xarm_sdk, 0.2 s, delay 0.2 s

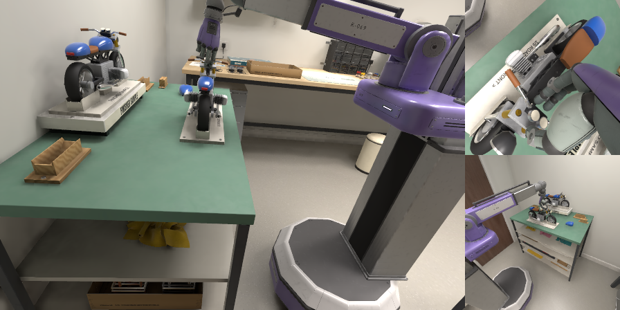R 696 -190 1070, 16 -52 -84, 0 85 -53, 32, tips 15 24 122, 24 71 123, 6 71 123, -9 31 77, -18 31 68. Base. Camera 681 779 1201, -11 -87 -48, -99 6 11
arm.set_servo_cartesian([696.5, -190.1, 1069.6, -147.7, 7.9, -175.0])
arm.set_gripper_position(291)
arm.move_thumb(15.2, 24.1, 121.7)
arm.move_index(23.9, 71.0, 122.9)
arm.move_middle(6.0, 70.9, 122.8)
arm.move_ring(-8.8, 31.0, 76.6)
arm.move_little(-18.1, 31.1, 67.8)
base.move(0.0, 0.0, 0.0)

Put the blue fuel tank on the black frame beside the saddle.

arm.set_servo_cartesian([696.5, -184.9, 1082.1, -147.7, 8.1, -175.5])
arm.move_thumb(15.4, 23.6, 121.8)
arm.move_index(23.8, 71.2, 122.9)
arm.move_middle(6.0, 72.0, 122.7)
arm.move_ring(-8.9, 31.2, 77.1)
arm.move_little(-18.1, 32.2, 70.3)
base.move(0.0, 0.2, 0.0)
